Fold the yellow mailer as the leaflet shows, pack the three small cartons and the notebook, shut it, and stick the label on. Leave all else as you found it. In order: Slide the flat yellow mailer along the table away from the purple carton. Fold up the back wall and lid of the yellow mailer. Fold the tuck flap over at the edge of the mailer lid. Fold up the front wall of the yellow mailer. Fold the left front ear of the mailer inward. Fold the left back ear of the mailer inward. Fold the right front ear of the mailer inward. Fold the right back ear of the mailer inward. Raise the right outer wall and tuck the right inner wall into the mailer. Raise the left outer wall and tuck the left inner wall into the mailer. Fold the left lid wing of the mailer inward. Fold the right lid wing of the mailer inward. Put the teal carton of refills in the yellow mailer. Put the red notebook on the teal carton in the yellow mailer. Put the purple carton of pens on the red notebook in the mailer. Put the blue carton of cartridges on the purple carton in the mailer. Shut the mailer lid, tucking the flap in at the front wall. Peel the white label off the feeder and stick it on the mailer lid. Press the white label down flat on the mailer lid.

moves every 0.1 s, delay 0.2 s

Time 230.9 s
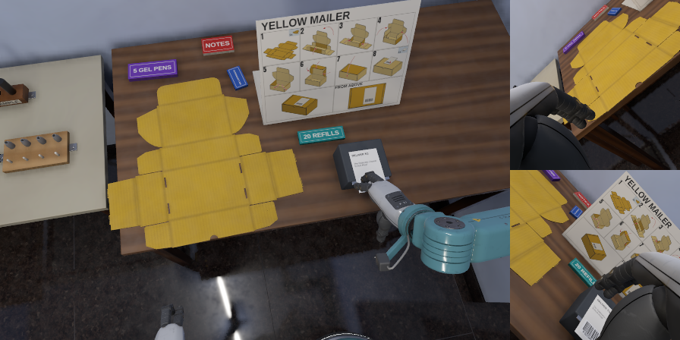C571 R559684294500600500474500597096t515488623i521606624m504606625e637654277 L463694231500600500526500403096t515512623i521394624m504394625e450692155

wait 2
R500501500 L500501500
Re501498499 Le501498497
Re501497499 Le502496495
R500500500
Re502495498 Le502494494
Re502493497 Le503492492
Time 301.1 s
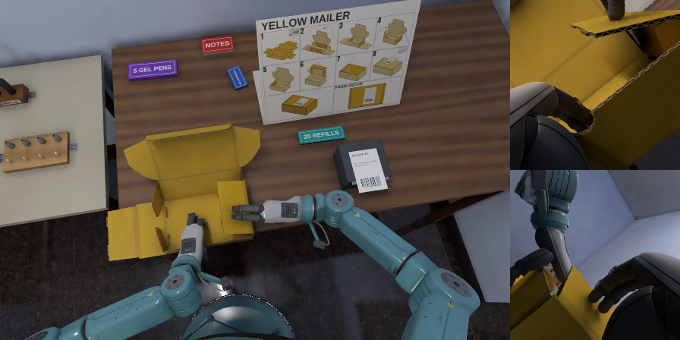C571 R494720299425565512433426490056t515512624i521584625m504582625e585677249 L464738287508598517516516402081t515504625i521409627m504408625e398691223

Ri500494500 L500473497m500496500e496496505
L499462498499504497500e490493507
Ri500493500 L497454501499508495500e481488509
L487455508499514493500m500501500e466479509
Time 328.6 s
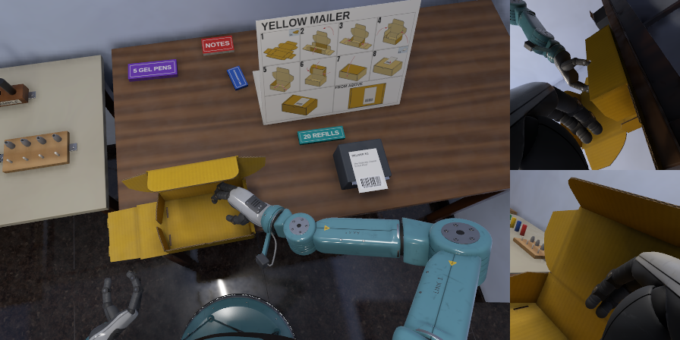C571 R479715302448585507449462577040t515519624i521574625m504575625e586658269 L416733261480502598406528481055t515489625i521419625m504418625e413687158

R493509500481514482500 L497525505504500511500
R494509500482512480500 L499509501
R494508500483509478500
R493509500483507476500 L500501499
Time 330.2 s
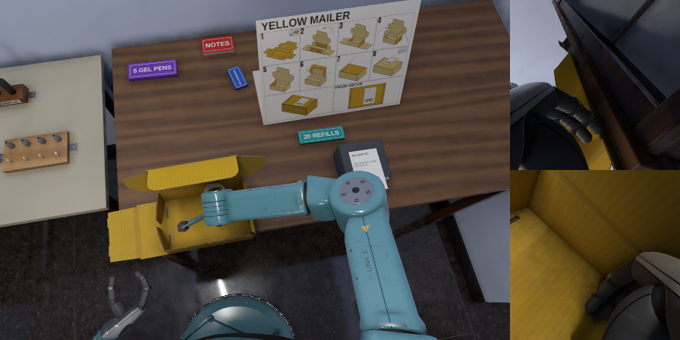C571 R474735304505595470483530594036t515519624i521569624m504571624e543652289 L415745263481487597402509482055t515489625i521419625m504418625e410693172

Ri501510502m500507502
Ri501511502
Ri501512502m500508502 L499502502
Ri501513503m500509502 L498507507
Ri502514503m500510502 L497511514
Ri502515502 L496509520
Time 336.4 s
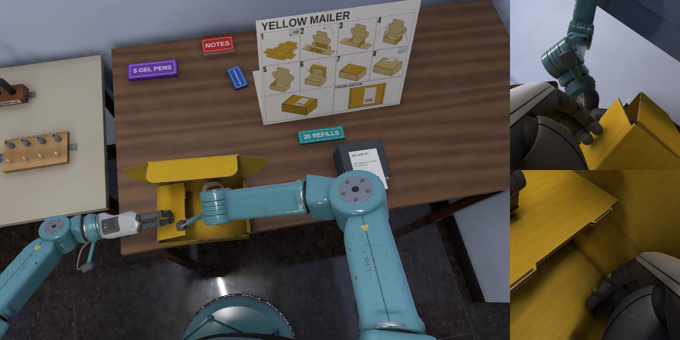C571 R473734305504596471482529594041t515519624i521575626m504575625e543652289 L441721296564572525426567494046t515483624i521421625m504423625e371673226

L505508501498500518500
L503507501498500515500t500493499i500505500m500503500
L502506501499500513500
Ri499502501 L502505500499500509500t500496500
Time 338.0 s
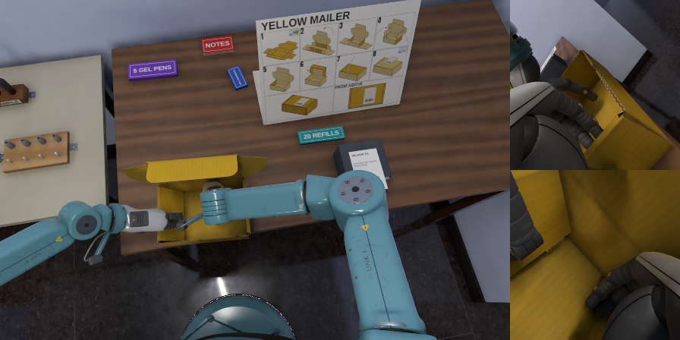C571 R473734305504596471482529594041t515519624i521575625m504575625e543652289 L441727296510598518401511492032t515474624i521428625m504428625e367652243

L498503501499500507500t500497499i500504499m500503499
L497503500499500504500m500503500
L498503500499500506500t500498500i500503500m500502500
Ri499501501 L499504500498500509500
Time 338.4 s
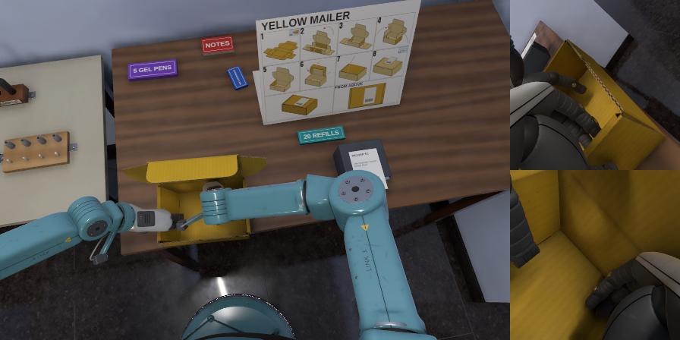C571 R473734305504596471482529594041t515519624i521575625m504575625e543652289 L440728296496598517400497492024t516470623i521431625m504431624e369647248

L500505501498500512500i500503500
L500505501499500511500t500499500i500503500m500502500
Lt500499500
hold
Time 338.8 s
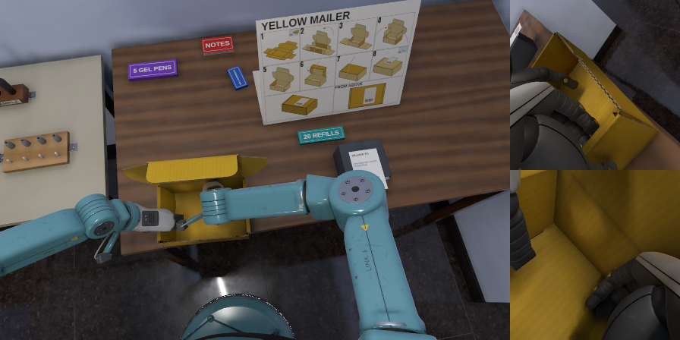C571 R473734305504596471482529594041t515519624i521575626m504575625e543652289 L440729296485598516401486492022t516469623i521432625m504432625e372646251

Ri499500500
R500501501500500500500 L500501501500500500500
hold
hold
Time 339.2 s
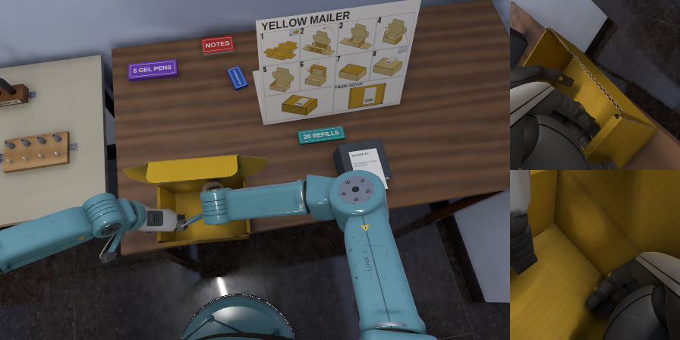C571 R473734305504596471482529594041t515519624i521575625m504575625e543652289 L440729296481597516402482492021t516469623i521432625m504433625e373646253

Ri501500500 Lt500495499i500504499m500502500
Rm500500501 Lt500494499
R501503498498500499500 Lt500493498i500505499
R504509494496500498500 L499502501t500492498i500506499m500503499
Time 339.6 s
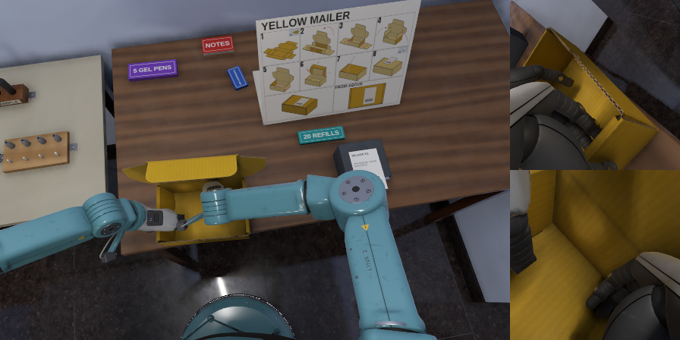C571 R473734305504596472482529594041t515519624i521575626m504575625e544652289 L440729296480597516402482492020t516469624i521434625m504434625e373646253

R505512492495500497500 L499503501t501491497
Lt501490497i500507499m500504499
L499503501499500501500t501489497
R504512493 Lt501488497i500508498
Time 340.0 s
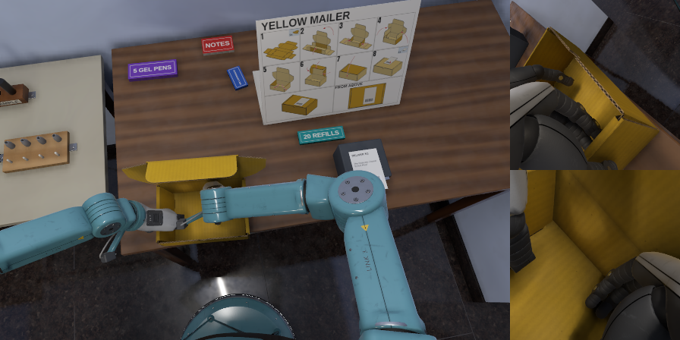C571 R474734305505595469483531594040t515519624i521574625m504574625e543652289 L440729296481597516402482492019t516469623i521434625m504435625e373646252

Rm501501500 Lt501486496m500504499
hold
L499501501t501484495i500509498m500505499
Ri499502501 L500500501500500500500
L499498501501500494500t501483494i499511497m500506498
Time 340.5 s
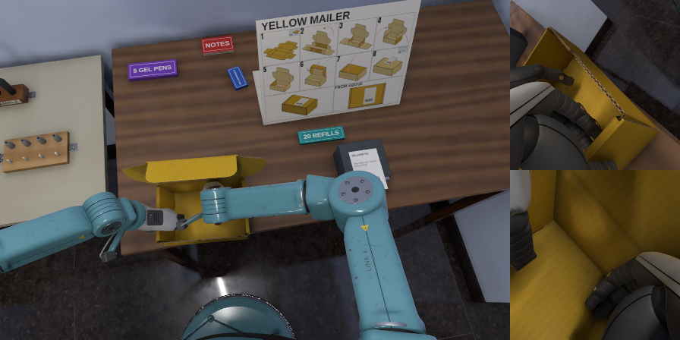C571 R474734305505595470483531594040t515519624i521573625m505574625e543652289 L440729296480597515402481492019t516468624i521435625m504435625e374646253

Rm499502500 L498496501501500488500t502482493
Ri500503501 L498496501501500484500t502479493i499513496m500507498
Ri500504502 L498496501502500483500t502479493i500514496m500507498
Rm500502501 L498496501502500483500t501479492i500514495
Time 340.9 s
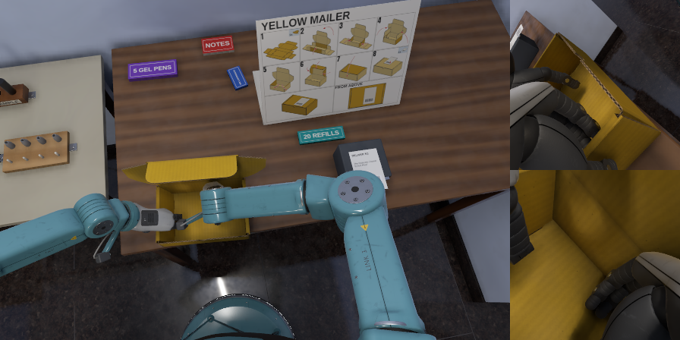C571 R473735305505595470483531594039t515519624i521572625m504574625e543652289 L440728296491598516401492492016t516467623i520436625m504436625e371647250

L497496501502500483500t501477491i500514495m500507497
Ri500505502 L495497502502500480500t501476491i499515495m500508497
Ri500506501m500501501 L493497502503500477500t501475490i499515495
L493497501503500481500t501475489i499516494m501509496
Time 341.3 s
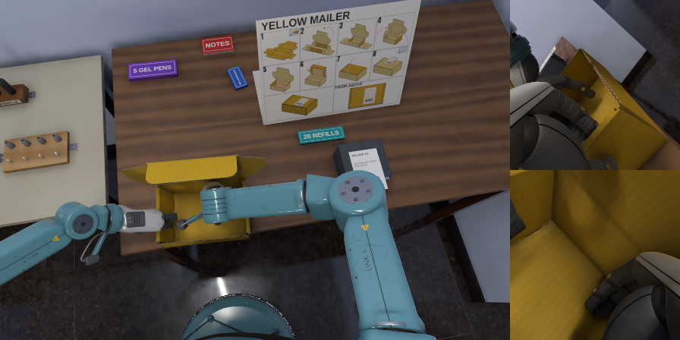C571 R474734305505595470483531594040t515519624i521572625m504575625e543652289 L439728296515597518402517492013t517466623i521438625m504438625e366653241

Ri500507501 L494497502502500490500t501474488i499518493m501511495
L498498502500500502500t501474489i499520493m501513495
R505512494i500507501 L501499502499500513500
Ri500508501 L504501501498500524500t502473488i500521492m500514494
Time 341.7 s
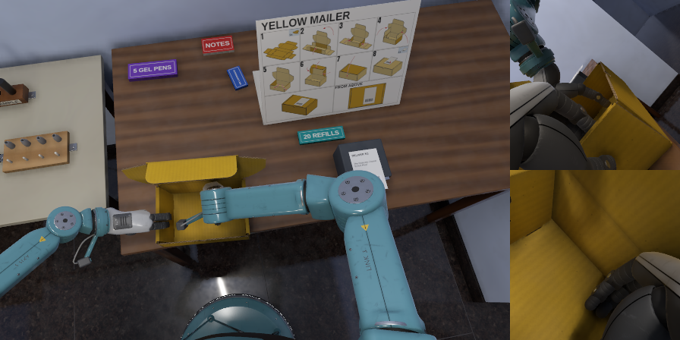C571 R473734304504595470482531594040t515519624i521572625m504575625e543652289 L438728296535592520407537493012t517463623i520437625m504436626e366662233

L505504501497500530500t502472487i500522491
L503507501497500527500t502470485
Ri500508501 L500510501498500522500t501467484m501510496
L498513500498499518500t501465482
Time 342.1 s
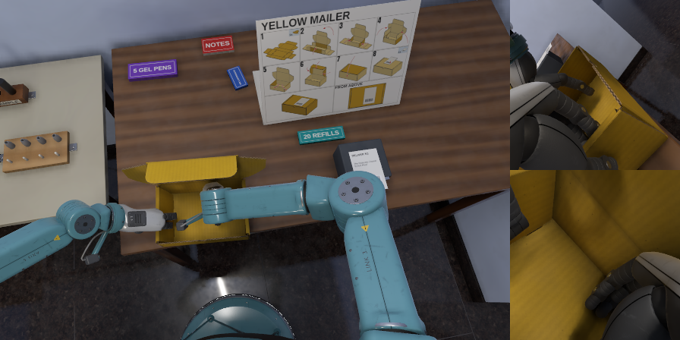C571 R473734304505595470482531594040t515519624i521573625m504575625e543652289 L439727296504598518400506492012t517466624i522439625m503440624e367650243

L497515500498499516500t502464482i498520491m501510496
L495515500498500511500
Lt502461481i498520492m501510497
Rm500499500 Lt503459480
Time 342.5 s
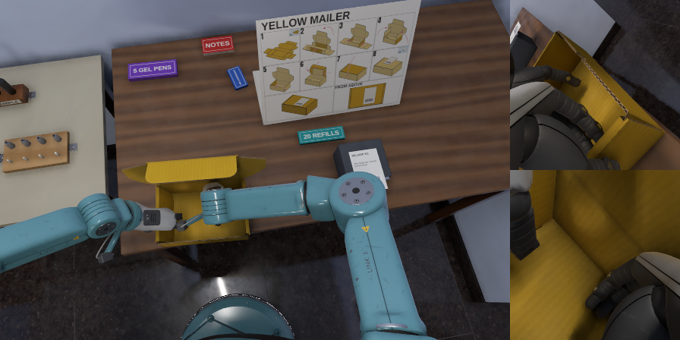C571 R474734304504595470482531594041t515519624i521574625m504575626e543652289 L441728296484597517401485492013t518470625i521442623m504442623e372643252

hold
hold
L495506501499500497500
L497500501500500490500
L498499501500499486500
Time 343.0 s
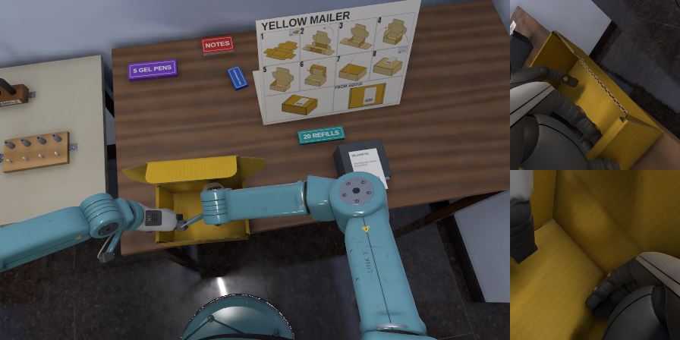C571 R474734304504595470482531594040t515519624i521574625m504574625e543652289 L441728296484597517401485492013t517469625i519442623m504441624e373643253

Rm500501500 L498499501501500485500
Ri500509502 L498498501502500485500t504461480i501521490m500511494
L497498501502500483500
Ri500510502m500501500 L497497501502500479500t504463481
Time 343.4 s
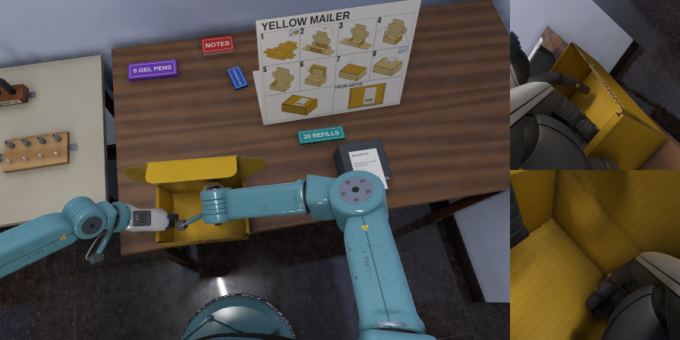C571 R473734304504595470482531594040t515519624i521573625m504574625e543652289 L440727296504598517400506492011t516467624i519441624m505441625e368647247

L496496502503500477500
Ri501511501 L497496503503499482500t503467483i499520490m501511495
Ri501512501 L498496503502500490500
L502497502500500503500
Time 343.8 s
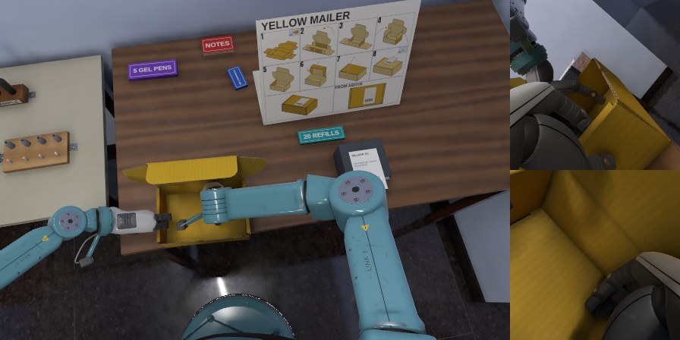C571 R474734304505595469483531594040t515519624i521572625m504574625e544652289 L438728295531593519406533492004t517462623i521444623m504443624e365658236

Ri501512501 L504498502499500514500t503468484i497522489m500513493
Ri501512501 L507501501497500523500
Ri501512501 L508504501497500528500
L506506502497500526500
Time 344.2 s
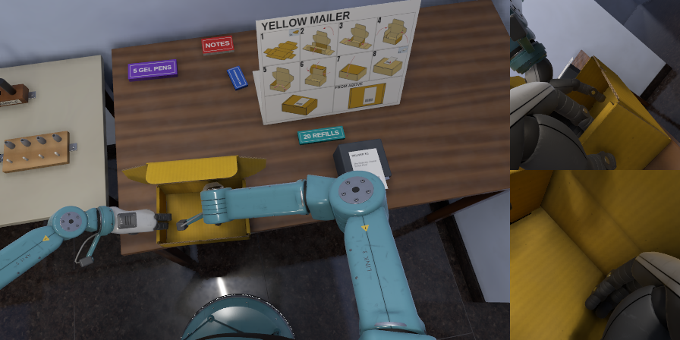C571 R474734304505595469483531594040t515519624i521573625m504574625e544652289 L439728296523596519403524492003t518462623i521444624m505443624e365657236

L503509502498500521500t504466482m500509495
L502511502498500516500
L501513502498500513500t504465482i500518491m500507497
Ri500511502 L500513501499500509500t503464481i500517492
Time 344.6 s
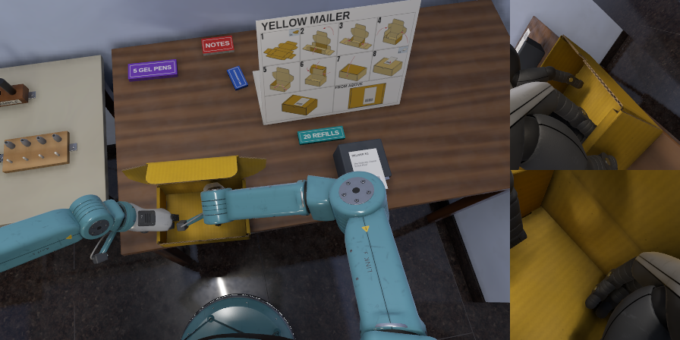C571 R474734304505595470483531594041t515519624i521574625m504574625e543652289 L440728296490598517401491492003t518464624i520446623m505446622e371642251

hold
hold
hold
R503505496 L497507502
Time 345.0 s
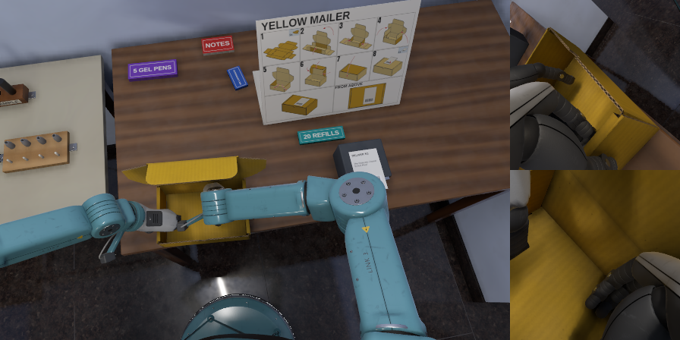C571 R474734304505595470483531594041t515519624i521574626m504574625e543652289 L440729296481597516402482492003t517465624i518447622m505447621e375640256

R504498496i501512501 L497502502
R503498498 L498502503
Ri500506500 L498502502
Ri500502499
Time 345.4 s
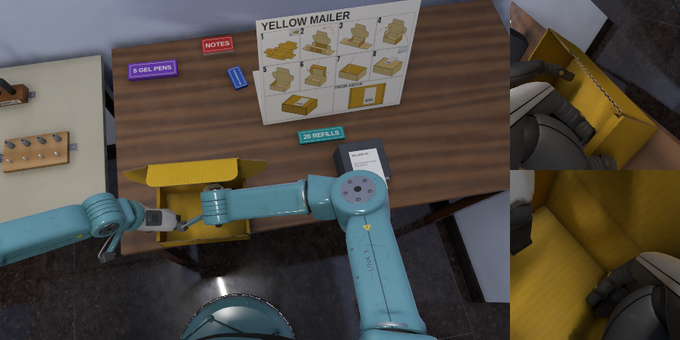C571 R474733303506595468483532593044t515519624i522581627m504574625e544652289 L440728296481597516402482492003t516465624i517447622m505446622e374640256

Ri499500499
Ri499498499
Ri499496500
Ri500494500 B500499500
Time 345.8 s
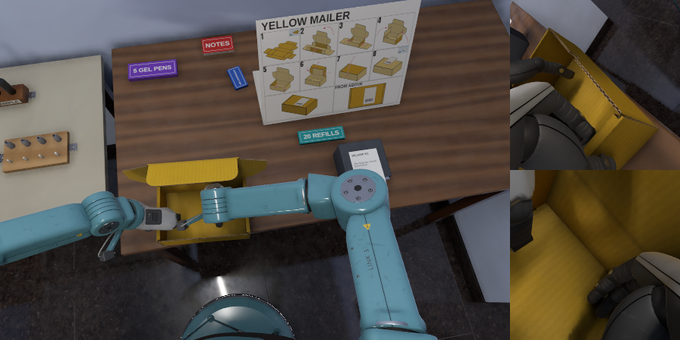C571 R475733303506594467483533593045t515519624i521582626m504574625e544652289 L440728296481597516402482492003t516464624i517446623m505446622e374640256

Ri500494500 B505493500
B513482500
B522470500
B529461500
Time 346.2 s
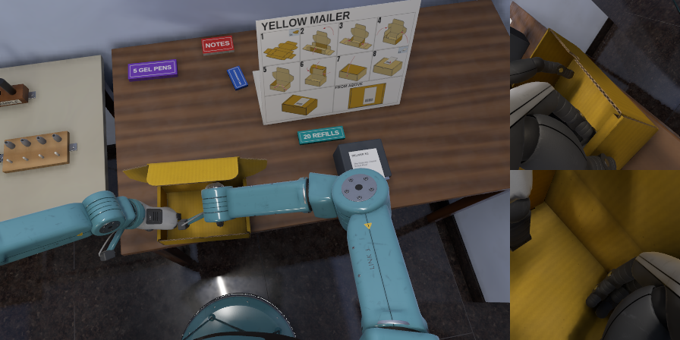C571 R476733304507594467483533593042t515519624i521576626m504574625e545652290 L441728297481597516402482492003t516464624i517446623m505446622e375640256

B532455500
B533454501
B530458501
B525466500
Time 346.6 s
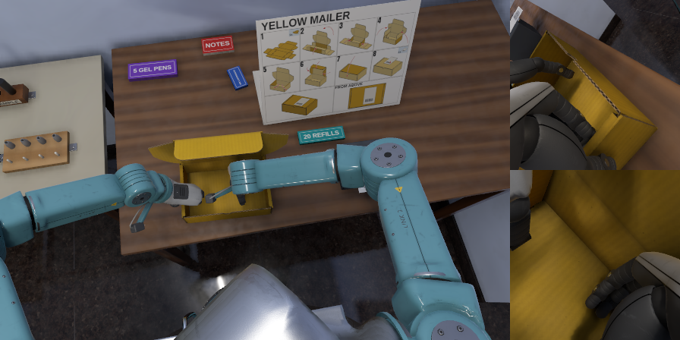C571 R491733320506594467483534593041t515519624i521575626m504574625e559652304 L456728313481597516402482492003t516464624i517446623m505446622e389639270

L499502499 B518476500
B509488500
hold
hold
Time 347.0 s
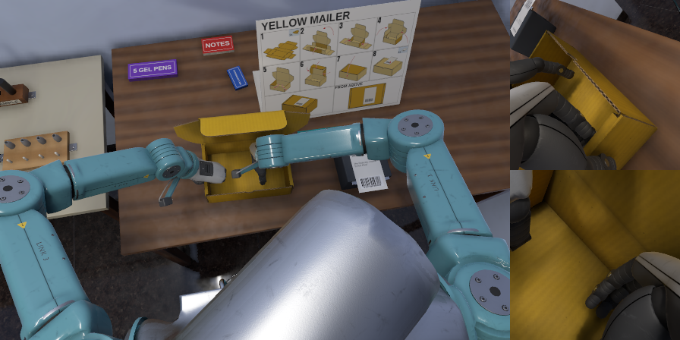C571 R503733332506594467483534593041t515519624i521575626m504574625e572652318 L468728326480597516402481492003t516464624i517446623m505446622e402639284

hold
hold
hold
hold
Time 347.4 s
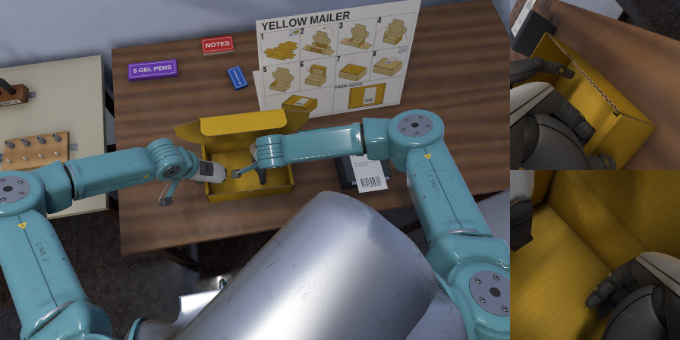C571 R503733332506594467483534593041t515519624i521575626m504574625e572652318 L468728325481597516402482492003t516464624i517446623m505446622e403640284

R496500505501503500500 L499500500500498497500t504468485
R493501510501505500500 L498499500501496495500t502484495i502508497m500503499
R493504509501505500500 Lt500501500i500499500m500499500
R496507505
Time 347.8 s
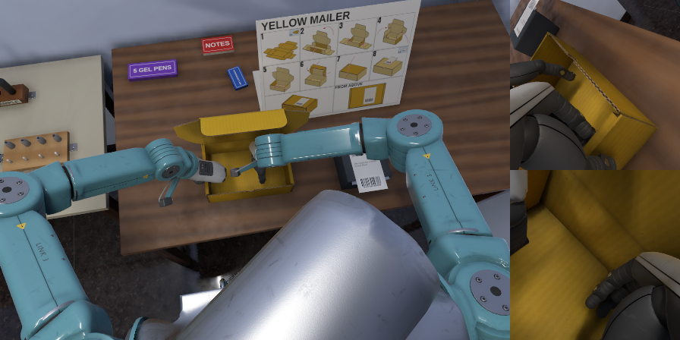C571 R502733333505594467485533593041t515519624i521575626m504574625e572652318 L468728325483597515402484490003t516464624i517446623m505446622e402640284

R499509502 L500500500t500501500i499498500m500498500
R500511500 Lt500501499i499498500m500498500
R501511498 L499500500500499498500t500502499i499496500m500496500
Ri501506501 L498498500500499495500t500509499i500488501m500490501
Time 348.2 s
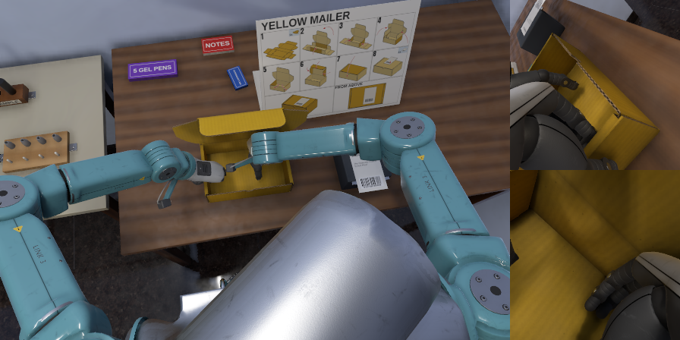C571 R501735336504595469489532594038t515519624i521570625m504573625e569653318 L468728325484597516402486488009t516468624i517444623m505444623e401640283

Ri501508501m500504501 L497491500501500491500t499509500i501489502m500490502
Ri501510502m500505502 L497482500502501488500t499506501i503492502m500492502
Ri501511502 L497473501502500486500i502496501
Ri501512502m500506502 L498470501501500486500t500499501i503498501
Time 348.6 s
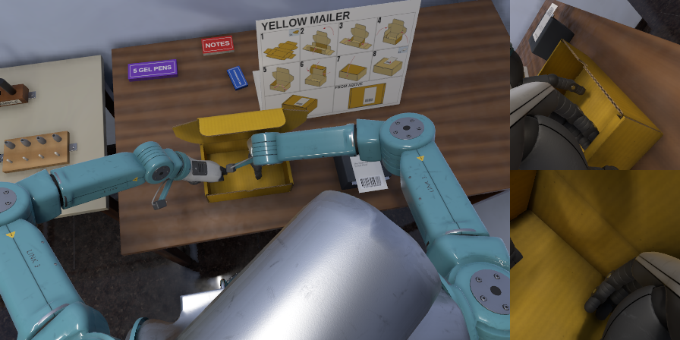C571 R500735336504595470489530595036t515519624i521569624m504571624e569653317 L467725325493598517401495488027t515476624i518434624m505434624e398640280

Ri501513502m500506502 L498481501501500488500t500499500m500499500
Ri501514502m500507502 L497493500501499489500
Ri502515502m500507503 L492497500497491486500
Ri502516502m500508503 L486495501493483482500
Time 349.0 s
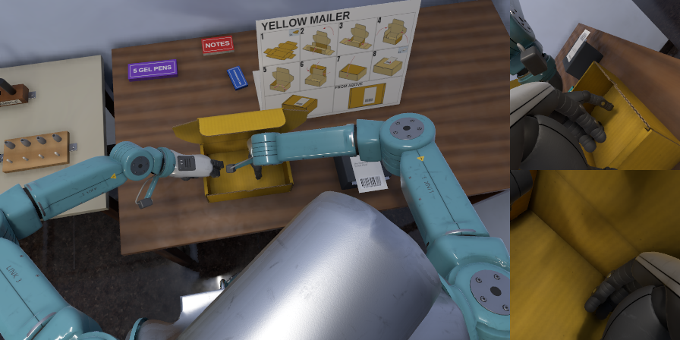C571 R500735336504595470489530595037t515519624i521569624m504572624e569653317 L467716325511598519402514488030t515476625i521431626m505431625e391641272

Ri502517502 L482494501491479480500
Ri502517502 L482494500490478480500
Ri502518502m499508503 L483494500490478479500
Ri502519502m499508503 L483493501491478479500
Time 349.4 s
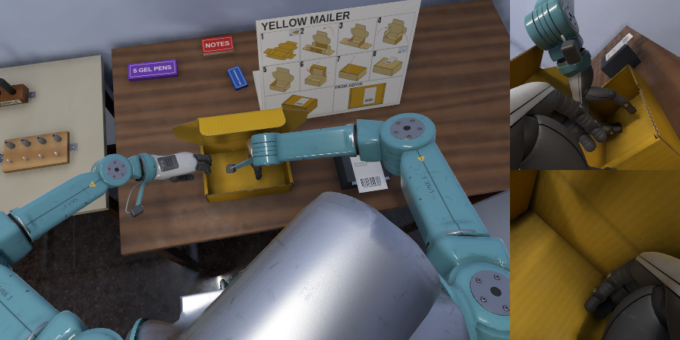C571 R501735336504595470489530595038t515519624i521570624m504573625e569653317 L462713325532594515414535463030t515476624i521431626m505431625e387647261

Ri502519502m499509503 L482494502491479479500
Ri501519501 L482495503491479479500
Rm500509502 L482497505491479479500
Ri501518501 L483499506492479478500
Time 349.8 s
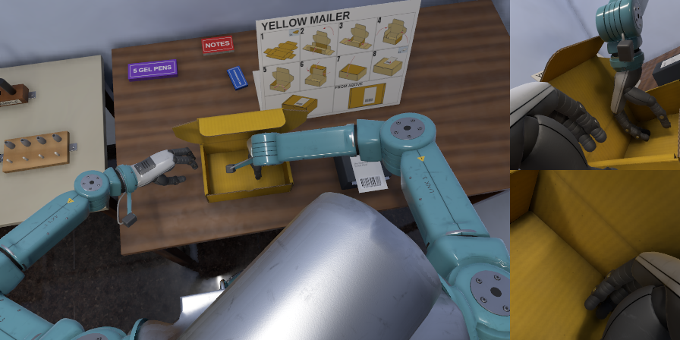C571 R500734336503595470488530595039t515519624i521573625m504574626e569653317 L456710325554583515443549434030t515476624i521431626m505431625e384653248

L485500507493478478500
L486501508493478479500
Rm501506501 L488502509492477480500
L488503510491477481500
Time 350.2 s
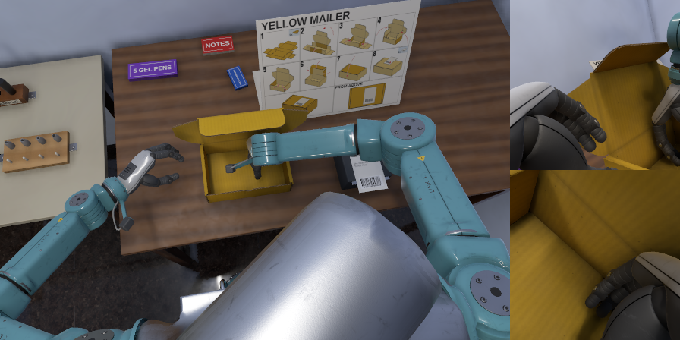C571 R500734336503595470488530595042t515519624i521575626m504576626e569653317 L450708327570566526482552416030t515476624i521431626m505431625e385661237

Rm501505501 L488503510490477482500
L488503510489477482500
Ri500515500m500504501 L487503511487478482500
L486503513486479482500
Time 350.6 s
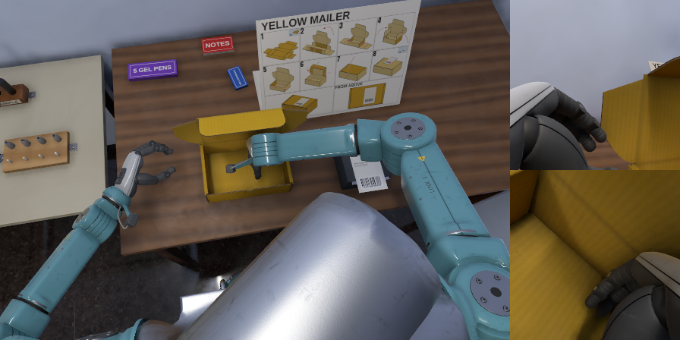C571 R500734336503595470488530595042t515519624i522575626m504576626e569653317 L445708331575551542524539411030t515476624i521431626m505431625e391671227

L484502516483481483500
Rm500503500 L484502517482483485500
Ri500514501 L489500512488490491500
L496500505495496497500
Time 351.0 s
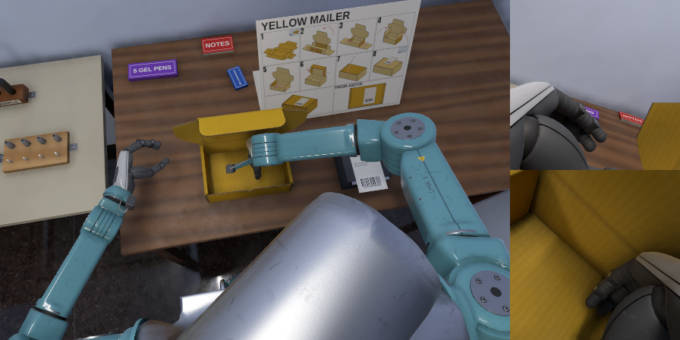C571 R500734336503596471488530595042t515519624i521575625m504576626e569653317 L438709337573543553555509417030t515476624i521431626m505431625e398678223

Rm501502501 L499501502
hold
hold
Ri501514501
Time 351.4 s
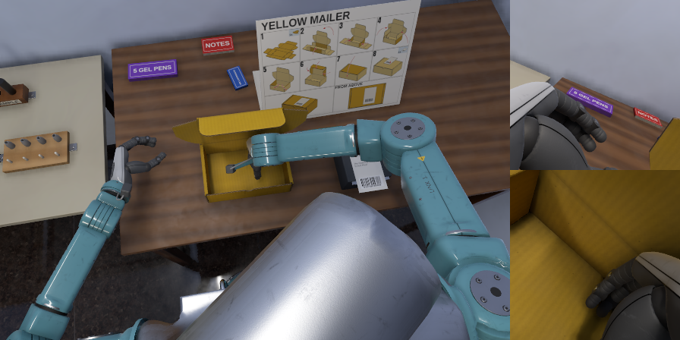C571 R500734336503596471488530595042t515519624i521575625m504576626e569653317 L437709339572544554561500420030t515476624i521431626m505431625e398678224

Rm500502500
L499501502
Ri500513501m500501500
L499501502
hold
Rm500501500
hold
L500501508
Ri501513501m500501500 L501501521
Rm500500499 L504502531
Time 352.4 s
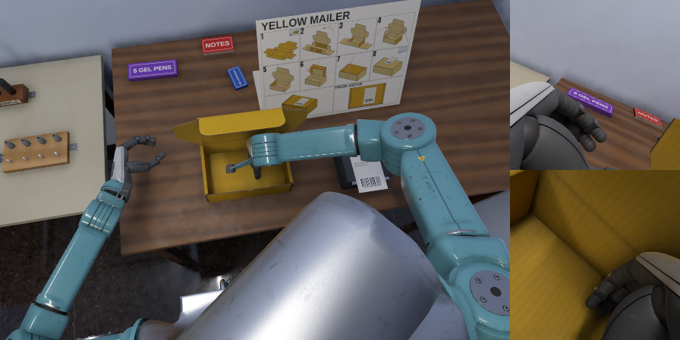C571 R500734336503596471488530595041t515519624i521575625m504575626e569653317 L436709339572544554561500420030t515476624i521431626m505431625e398678225

Rm500499500 L508502533500499500500
L513502530
Rm500501500 L518501525e514508524
Ri501513501m500501500 L519501516
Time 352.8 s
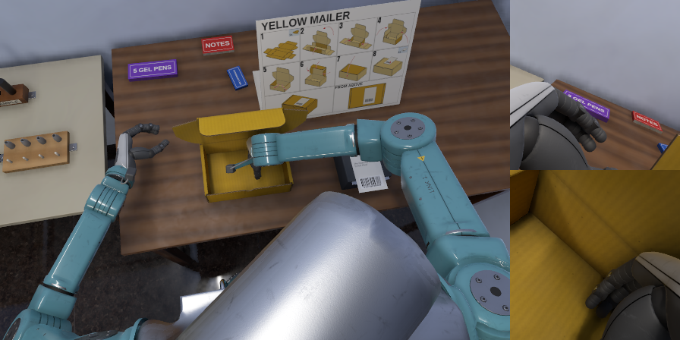C571 R500734336503596471488530595041t515519624i521575625m504574625e569653317 L438709349571544555561500421030t515476624i521431626m505431625e401680235

L515500504
L512501492
L513501482
L515500479
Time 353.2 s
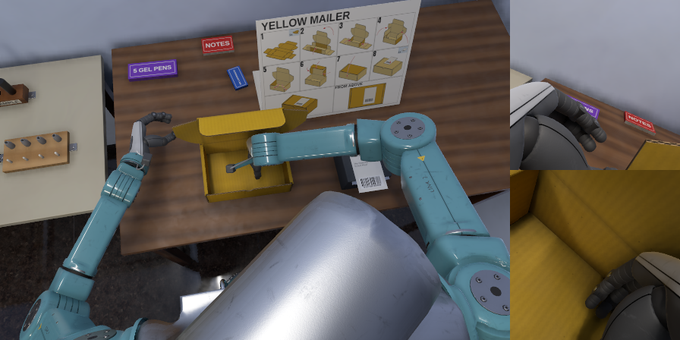C571 R500734336503596471488530595040t515519624i521574625m504574625e569653317 L445709356571544555561500421029t515476624i521431626m505431625e406683241

L517500480
L518500485500501500500t502503501
L520501492499504500500t503503501
L521500499500509500500
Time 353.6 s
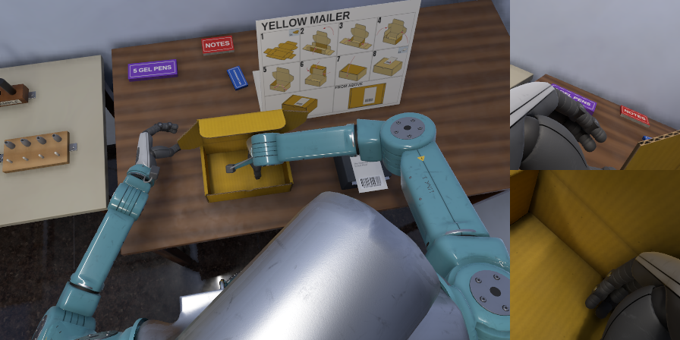C571 R500734336503596471488530595040t515519624i521574625m504574625e569653317 L451709347571544555561500421028t514474624i521431626m505431625e410687232

L520500502500514500500
Rm499502500 L520501504500517499500t502504500
L521501506500518499500
L522501508499518500500t502506501
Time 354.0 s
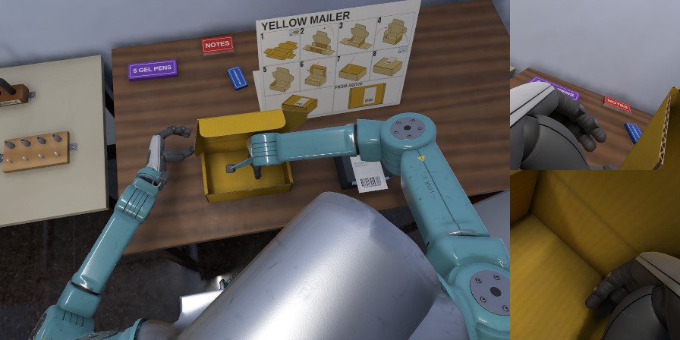C571 R500734336503596471488530595040t515519624i521574625m504574625e569653317 L459709345577544546551501414027t515473624i521431626m505431625e406684236

Rm500502500 L522501509499517500500
L520501510499513500500
L519502510500508501500t502501500
L516501508500504501500t502500500
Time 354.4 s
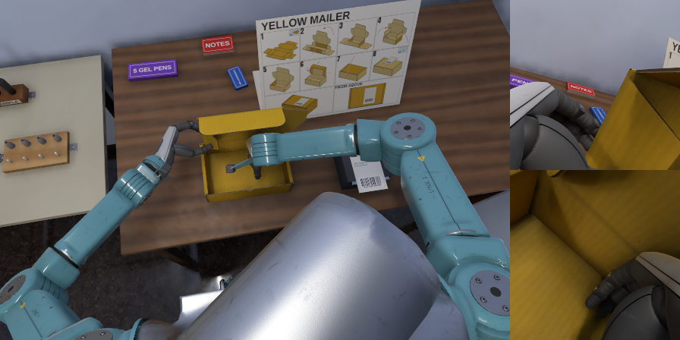C571 R500734336503596471488530595041t515519624i521574625m504574625e569653317 L468709347587543525528500404032t515478625i521431626m505431625e397672252

L509501504t501499500
L503501502t501498500
Lt501497500
Lt501497499
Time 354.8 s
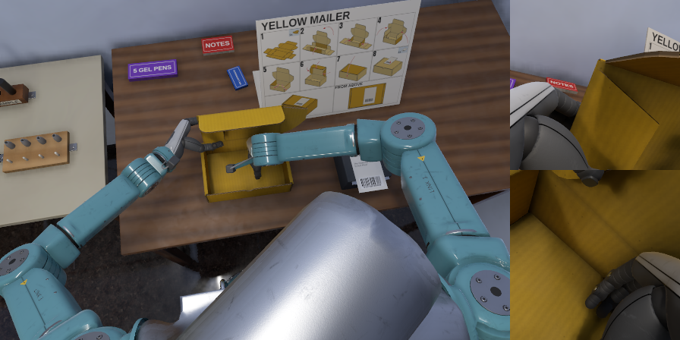C571 R500734336503596471488530595041t515519624i521574625m504575625e569653317 L474709349588544519520500402033t516479625i521431626m505431625e398668260

Lt500498499i500503499m500501500
Lt499498500i500506500m500506501
Ri500512501 Lt499500500i500505500m500509500
Rm501500500 Li500504500m500505500
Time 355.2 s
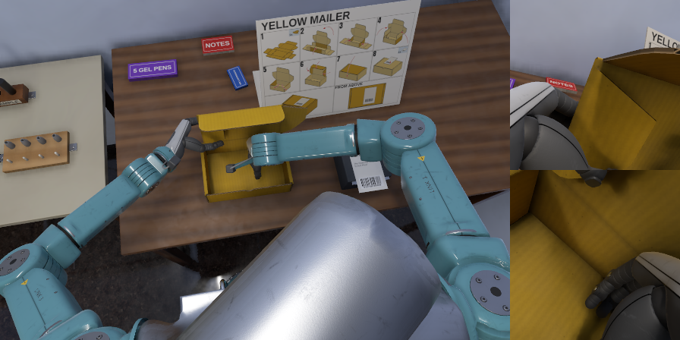C571 R500734336503596470488530595041t515519624i521574625m504575625e569653317 L474709349588544519521500402031t516478624i521432625m505431625e398668260

Lt500498500i500501500m499500500
Lt500493499i500502499m500500499
Lt500491499i500503499m500501499
hold
